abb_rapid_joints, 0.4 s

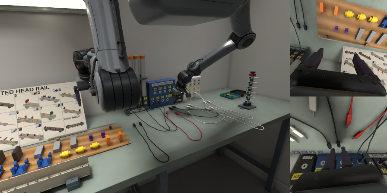R joints 23 54 -74 101 -16 -39 78, 399 -249 61, 42 11 -90, -27 96 -1, 20. L joints -26 0 0 132 34 -91 -33, 314 290 203, 25 0 -97, 0 100 0, 94. Torso joints 618. Base. Camera -411 326 428, 87 -39 -31, -42 -91 -5
T_ROB_R: MoveAbsJ [23.2,54.4,-73.9,100.5,-15.8,-39.4,77.9], vmax, fine, tool0;
T_ROB_R: g_MoveTo 19.7;
T_ROB_L: MoveAbsJ [-26.3,0.5,0.0,131.5,33.6,-91.0,-33.2], vmax, fine, tool0;
T_ROB_L: g_MoveTo 94.0;
Set_torso [618.5];
Set_base [0.0,0.0,0.0];

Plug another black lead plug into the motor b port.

T_ROB_R: MoveAbsJ [22.8,49.5,-74.7,92.2,-13.0,-36.2,74.7], vmax, fine, tool0;
Set_base [0.1,0.0,0.0];
